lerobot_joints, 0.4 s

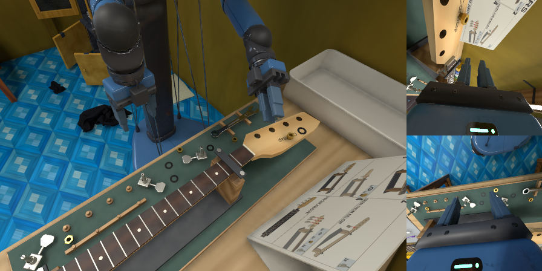R joints 20 -15 124 0 -110 -20, 317 -304 182, 0 -1 -100, 0 100 -1, 67. L joints -29 -4 93 20 -18 -90, 540 -72 223, 77 -56 -30, 44 13 89, 20. Torso joints 830. Base. Camera 697 -456 605, -44 44 -78, 66 75 6
{"right_j1.pos": 20.0, "right_j2.pos": -15.0, "right_j3.pos": 124.5, "right_j4.pos": -0.4, "right_j5.pos": -109.6, "right_j6.pos": -20.1, "right_grip.pos": 71, "left_j1.pos": -29.5, "left_j2.pos": -3.7, "left_j3.pos": 93.3, "left_j4.pos": 19.6, "left_j5.pos": -18.1, "left_j6.pos": -89.6, "left_grip.pos": 21, "t1.pos": 830.0, "forward.pos": 0.0, "left.pos": 0.0, "turn_left.pos": 0.0}

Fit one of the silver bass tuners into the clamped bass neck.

{"right_j1.pos": -0.2, "right_j2.pos": -11.5, "right_j3.pos": 118.1, "right_j4.pos": 0.2, "right_j5.pos": -106.9, "right_j6.pos": 0.3, "right_grip.pos": 42, "left_j1.pos": -37.6, "left_j2.pos": -13.0, "left_j3.pos": 86.8, "left_j4.pos": 24.9, "left_j5.pos": 12.7, "left_j6.pos": -103.5, "left_grip.pos": 21, "t1.pos": 830.0, "forward.pos": 0.1, "left.pos": 0.0, "turn_left.pos": 0.0}
